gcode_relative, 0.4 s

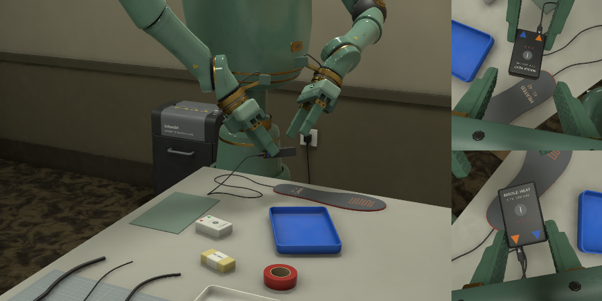R 262 -320 105, 53 25 -81, 76 -56 32, 42. L 296 -248 138, -14 -66 -74, -76 55 -35, 64. Camera 958 -1458 541, -55 77 -31, 81 58 0

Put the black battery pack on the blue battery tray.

T1 G91 G1 X23.7 Y-20.7 Z-5.0 A3.2 B1.9 C-10.2 S31.6
T2 G91 G1 X0.7 Y69.8 Z16.7
